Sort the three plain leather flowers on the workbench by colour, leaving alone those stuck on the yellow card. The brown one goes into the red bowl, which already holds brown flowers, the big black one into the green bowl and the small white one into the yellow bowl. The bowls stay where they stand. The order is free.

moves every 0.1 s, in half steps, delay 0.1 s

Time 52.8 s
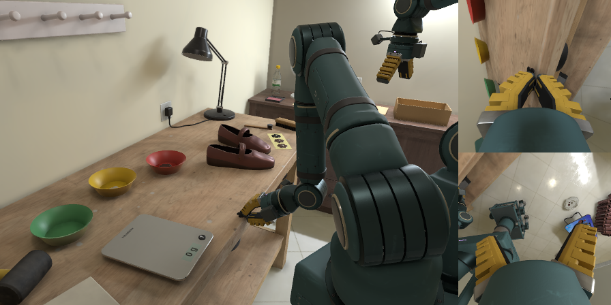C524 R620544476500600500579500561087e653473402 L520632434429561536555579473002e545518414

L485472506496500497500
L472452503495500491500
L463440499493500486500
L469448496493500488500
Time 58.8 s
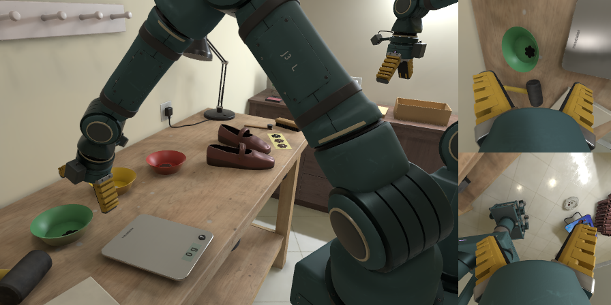C524 R620544476500600500579500561087e653473402 L427594397463591520580542458087e503491371

hold
hold
hold
hold
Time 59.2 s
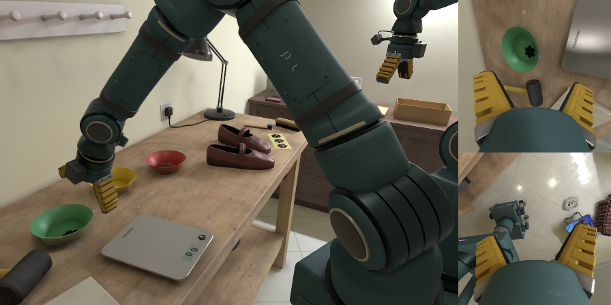C524 R620544476500600500579500561087e653473402 L427594397463591520580542458087e503491371

hold
hold
hold
hold
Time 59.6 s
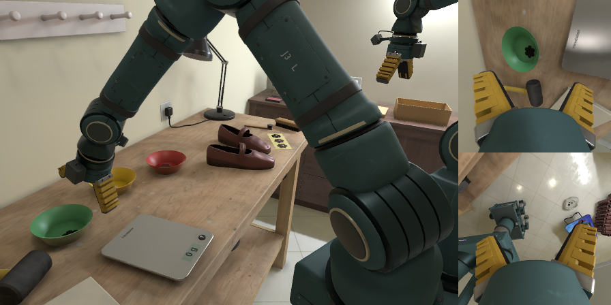C524 R620544476500600500579500561087e653473402 L427594397463591520580542458087e503491371

done
